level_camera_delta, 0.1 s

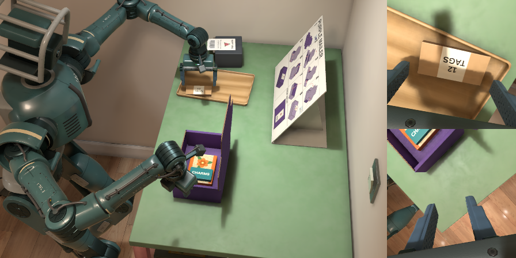R -74 1182 909, 6 96 27, 77 13 -63, 39. L -20 1342 1542, 0 100 0, -100 0 7, 110. Base. Camera 1391, -2 72 69, 100 3 0

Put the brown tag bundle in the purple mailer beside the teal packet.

R500500500 L499519492500500500500 B500500500
